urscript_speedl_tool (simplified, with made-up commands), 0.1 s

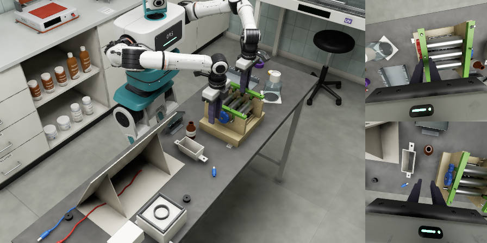R 130 954 1092, 0 100 0, 62 0 79, 30. L 278 956 1300, 0 100 0, -62 0 -79, 17. Base. Camera 1122, 0 66 75, 100 0 0

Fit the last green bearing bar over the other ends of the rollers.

right: speedl(in_tool([0.000, 0.000, 0.000, 0.00, 0.00, 0.00]), a=5)
right: rq_move(195)
left: speedl(in_tool([0.002, 0.000, 0.021, 0.00, 0.00, 0.00]), a=5)
left: rq_move(255)
set_base([0.000, 0.000, 0.00])
